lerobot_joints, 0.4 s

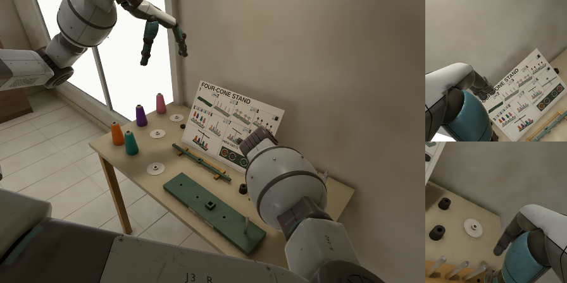R joints 83 41 -87 101 26 -77 76, 767 -173 142, 6 -16 -99, 98 -16 9, 16, tips 21 32 154, 23 84 155, 9 54 93. L joints 67 51 -22 129 56 -109 45, 599 272 480, 0 0 -100, -100 0 0, 119, tips 21 14 152, 30 -130 154, 6 -130 154. Torso joints 518. Base. Camera 204 -492 789, 49 62 -61, 79 -61 1
{"right_j1.pos": 83.3, "right_j2.pos": 41.4, "right_j3.pos": -86.7, "right_j4.pos": 100.9, "right_j5.pos": 26.4, "right_j6.pos": -76.6, "right_j7.pos": 76.1, "right_grip.pos": 14, "right_thumb_x.pos": 21.5, "right_thumb_y.pos": 32.3, "right_thumb_z.pos": 153.6, "right_index_x.pos": 22.8, "right_index_y.pos": 83.8, "right_index_z.pos": 154.8, "right_middle_x.pos": 8.9, "right_middle_y.pos": 54.0, "right_middle_z.pos": 93.1, "left_j1.pos": 67.2, "left_j2.pos": 50.8, "left_j3.pos": -22.4, "left_j4.pos": 128.9, "left_j5.pos": 55.9, "left_j6.pos": -109.1, "left_j7.pos": 45.4, "left_grip.pos": 100, "left_thumb_x.pos": 21.4, "left_thumb_y.pos": 13.5, "left_thumb_z.pos": 151.9, "left_index_x.pos": 29.9, "left_index_y.pos": -129.6, "left_index_z.pos": 153.6, "left_middle_x.pos": 5.8, "left_middle_y.pos": -130.1, "left_middle_z.pos": 154.5, "t1.pos": 518.3, "forward.pos": 0.0, "left.pos": 0.0, "turn_left.pos": 0.0}

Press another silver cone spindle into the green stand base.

{"right_j1.pos": 83.0, "right_j2.pos": 41.3, "right_j3.pos": -86.7, "right_j4.pos": 100.4, "right_j5.pos": 25.6, "right_j6.pos": -76.0, "right_j7.pos": 76.3, "right_grip.pos": 14, "right_thumb_x.pos": 21.7, "right_thumb_y.pos": 32.3, "right_thumb_z.pos": 153.6, "right_index_x.pos": 22.4, "right_index_y.pos": 83.9, "right_index_z.pos": 155.0, "right_middle_x.pos": 8.8, "right_middle_y.pos": 54.1, "right_middle_z.pos": 93.3, "left_j1.pos": 67.1, "left_j2.pos": 50.8, "left_j3.pos": -22.3, "left_j4.pos": 128.8, "left_j5.pos": 55.9, "left_j6.pos": -109.0, "left_j7.pos": 45.3, "left_grip.pos": 100, "left_thumb_x.pos": 21.4, "left_thumb_y.pos": 13.5, "left_thumb_z.pos": 151.9, "left_index_x.pos": 29.9, "left_index_y.pos": -129.6, "left_index_z.pos": 153.6, "left_middle_x.pos": 5.8, "left_middle_y.pos": -130.1, "left_middle_z.pos": 154.5, "t1.pos": 518.4, "forward.pos": 0.2, "left.pos": -0.2, "turn_left.pos": 0.0}
